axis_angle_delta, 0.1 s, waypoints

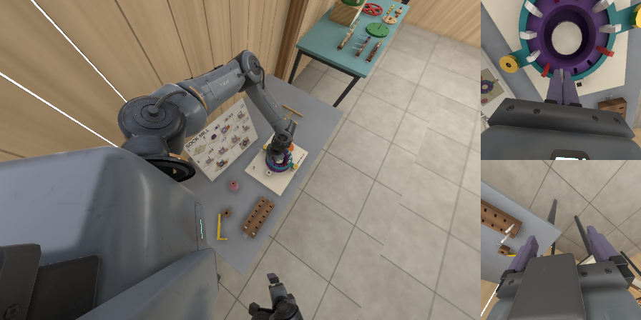R 254 -197 220, 0 0 -100, 0 -100 0, 94. L 410 370 97, 0 0 -100, 24 -97 0, 5. Base. Head 80 68. Camera 170 56 954, 6 37 -93, 98 -17 0

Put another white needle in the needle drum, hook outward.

right position: 0.0 0.0 0.0
left position: 0.0 0.0 0.1; rotation: 0.35 0.72 0.59 0.6; gripper: 1.4
base: 0.0 0.0 0.0
head: -0.1 0.0
